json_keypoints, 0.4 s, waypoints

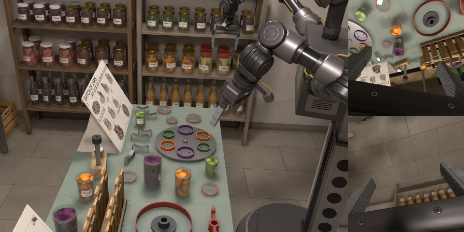R 500 -390 300, 0 0 -100, 98 19 0, 110. L 375 533 404, 34 -5 -94, 37 92 8, 110. Base. Camera 279 1583 993, 20 -84 -50, -97 -26 4
{"right": {"points": [499.6, -390.0, 420.1, 436.0, -402.1, 300.0, 563.6, -377.3, 300.2]}, "left": {"points": [333.9, 539.4, 516.4, 399.3, 593.0, 409.3, 350.8, 472.8, 398.5]}, "base": [0.0, 0.0, 0.000]}

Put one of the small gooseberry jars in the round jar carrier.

{"right": {"points": [500.6, -390.3, 420.0, 437.0, -402.4, 299.9, 564.6, -377.6, 300.1]}, "left": {"points": [331.7, 549.0, 439.8, 401.2, 580.4, 326.6, 341.9, 464.9, 332.8]}}
